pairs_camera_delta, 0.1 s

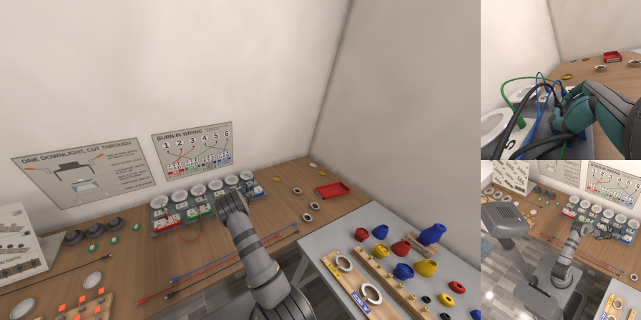R 34 188 973, -27 -5 96, 94 -23 25, 0, tips 20 32 90, 15 50 91, 5 38 53. Base. Camera 756, 0 -82 -57

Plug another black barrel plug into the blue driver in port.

position x=-1 y=+2 z=+1 rotation rx=-0.6 ry=-0.2 rz=+0.1 thumb thumb_x=-2 thumb_y=+19 thumb_z=-14 index index_x=+4 index_y=-19 index_z=-14 middle middle_x=+0 middle_y=+0 middle_z=+0 | base forward=+0 left=+0 turn_left=+0.0
